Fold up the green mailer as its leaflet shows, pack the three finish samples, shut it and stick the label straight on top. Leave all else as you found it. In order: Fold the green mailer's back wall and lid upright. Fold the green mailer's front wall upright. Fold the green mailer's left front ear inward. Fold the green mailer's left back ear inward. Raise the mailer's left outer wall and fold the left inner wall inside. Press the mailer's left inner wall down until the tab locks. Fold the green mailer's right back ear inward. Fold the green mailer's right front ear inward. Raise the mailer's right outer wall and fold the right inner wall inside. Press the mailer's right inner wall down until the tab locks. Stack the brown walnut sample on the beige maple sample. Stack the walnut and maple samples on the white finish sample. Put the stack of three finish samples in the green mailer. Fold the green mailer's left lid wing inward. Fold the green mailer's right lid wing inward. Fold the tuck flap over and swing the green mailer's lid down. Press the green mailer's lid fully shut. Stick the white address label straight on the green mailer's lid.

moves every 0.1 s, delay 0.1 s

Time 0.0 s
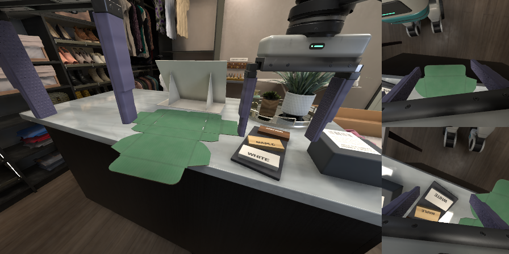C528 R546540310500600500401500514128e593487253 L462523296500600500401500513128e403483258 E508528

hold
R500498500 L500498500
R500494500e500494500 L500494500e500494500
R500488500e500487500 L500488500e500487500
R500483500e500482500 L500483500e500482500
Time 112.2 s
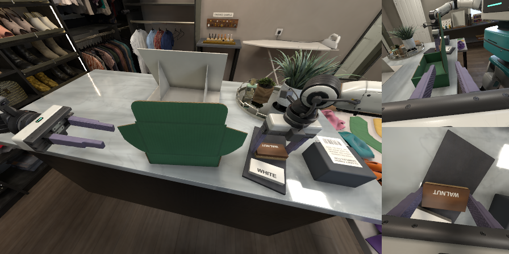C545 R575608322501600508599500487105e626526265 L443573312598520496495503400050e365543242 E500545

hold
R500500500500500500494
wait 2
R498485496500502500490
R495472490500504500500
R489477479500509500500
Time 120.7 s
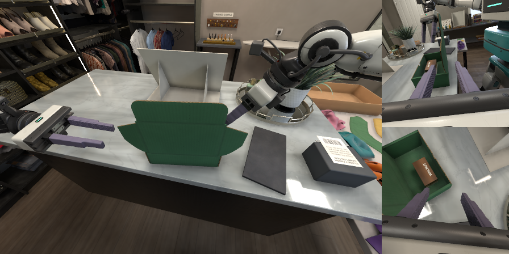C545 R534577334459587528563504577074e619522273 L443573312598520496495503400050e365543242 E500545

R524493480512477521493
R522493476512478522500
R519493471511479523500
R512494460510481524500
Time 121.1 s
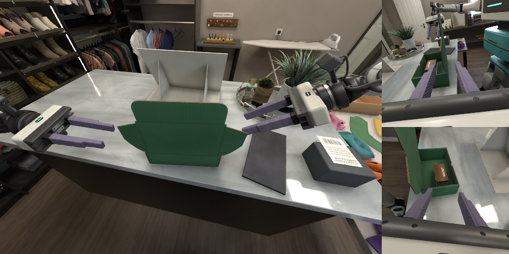C545 R545574324425562522531504595067e635536248 L443572312598520496495503400050e365543242 E500545

R504495448509484524500
R497496440508487524500
R494497442506489522497
R495497465503494514500
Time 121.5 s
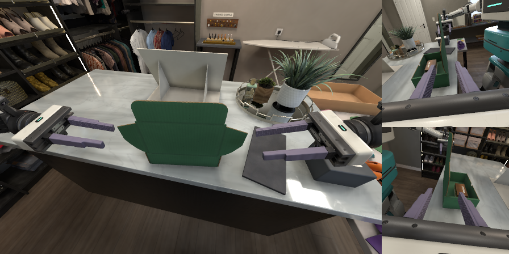C545 R546572301405529510510498599067e639540228 L443572312598520496495503400050e365543242 E500545

R498498488501497505500
R499500498
hold
hold
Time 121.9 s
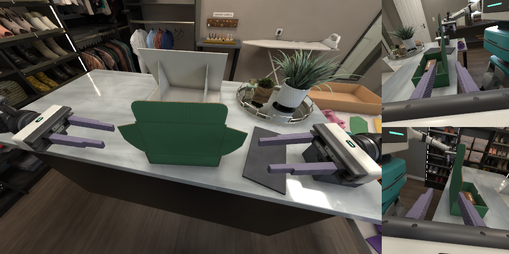C545 R545571295402521507506497600064e639540223 L443573312598520496495503400050e365543242 E500545

hold
R496500497 L520500501500500500497
R492500494 L539500502500500500492
R491501494 L546500500
R491501495 L546499497500500500486e503498513
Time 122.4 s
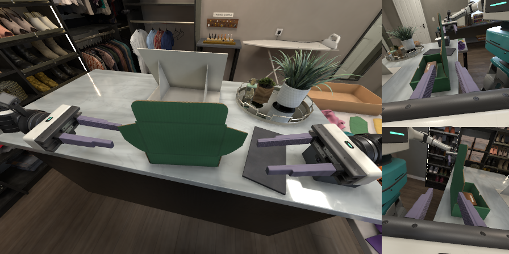C545 R543571294402521507506497600064e639540223 L451573312598520496495503400050e365543244 E500545

R489500496 L545499496
R489500497 L543499497500500500496
R489500499 L532500498
R489500500 L518500499500499500468
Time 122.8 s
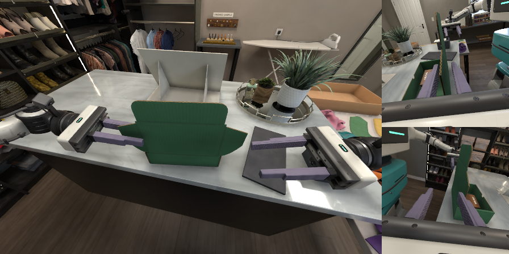C545 R539572292402521506506497600064e639540223 L471572311598520495494503400032e367544251 E500545

R488500500 L507500499
R489500502 L502500499500500500500
R493500510
R497499518
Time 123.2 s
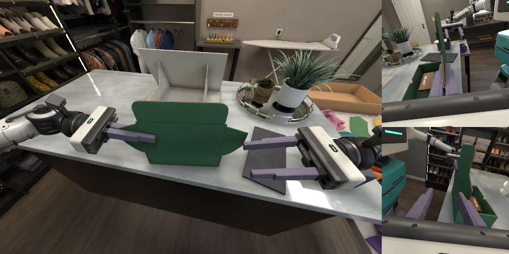C545 R534572292402521506506497600064e639541226 L476572310598520496495503400003e368544253 E500545

R497499524
R495499527 L500500500
R489499526e496502530
R482499523e494499531
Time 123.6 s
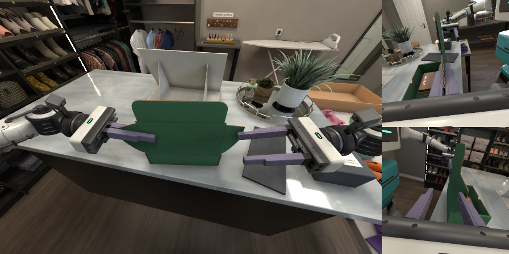C545 R532571302402521506506497600063e638542236 L476572311598520497497503400003e368544252 E500545

R474500516e493501528
R469500510500500500484e492503527
R469500503
R470500500500500500460
